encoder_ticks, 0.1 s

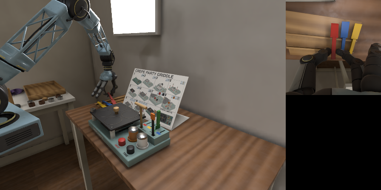R joints 16 44 35 96 -30 55 -136, 736 92 78, -8 -3 -100, -97 23 7, 12, tips 0 -18 176, 30 117 164, 0 17 178, -30 118 163. Torso joints 468. Base. Camera -57 -807 484, 75 56 -34, 59 -81 -3
2232,2551,2446,3140,1702,2669,504,12,0,-18,176,30,117,164,0,17,178,-30,118,163,468,0,0,2048

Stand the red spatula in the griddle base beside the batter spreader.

2182,2524,2418,3111,1674,2762,531,9,0,-17,176,30,122,159,0,15,178,-30,122,159,468,0,0,2048
